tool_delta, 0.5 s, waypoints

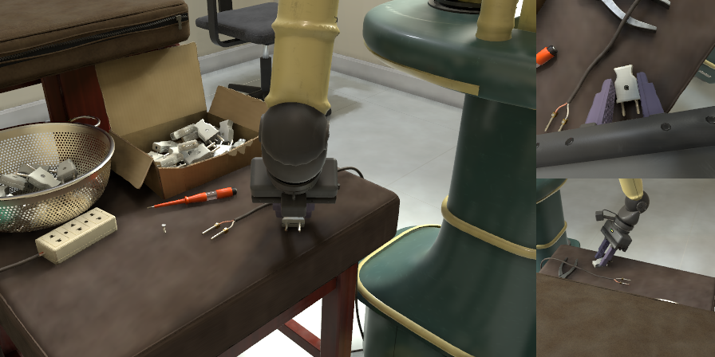R 28 442 693, 2 82 57, 100 0 -4, 30. Camera 464, -1 49 87, 100 2 0

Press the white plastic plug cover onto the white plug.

R494500509500499500470
